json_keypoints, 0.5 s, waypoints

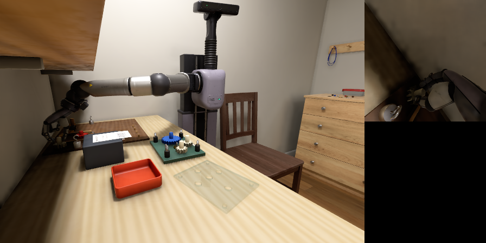R 237 -720 826, 0 0 -100, 24 -97 0, 19, tips 13 25 104, 20 57 105, 5 56 105, -8 34 55. Base. Camera 945 -478 1043, -92 32 -25, 33 95 0
{"arm": {"points": [236.7, -720.1, 946.4, 232.2, -701.5, 826.4, 241.5, -739.1, 826.4], "thumb": [13.1, 25.0, 103.8], "index": [19.7, 56.9, 105.0], "middle": [5.2, 56.0, 104.6], "ring": [-8.1, 34.0, 54.8]}, "base": [0.0, 0.0, 0.000]}

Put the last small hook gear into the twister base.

{"arm": {"points": [236.7, -720.2, 945.9, 233.7, -707.6, 825.9, 240.0, -733.2, 825.9], "thumb": [12.6, 30.4, 104.4], "index": [19.8, 48.7, 105.4], "middle": [5.2, 48.1, 105.2], "ring": [-8.1, 33.1, 55.2]}}
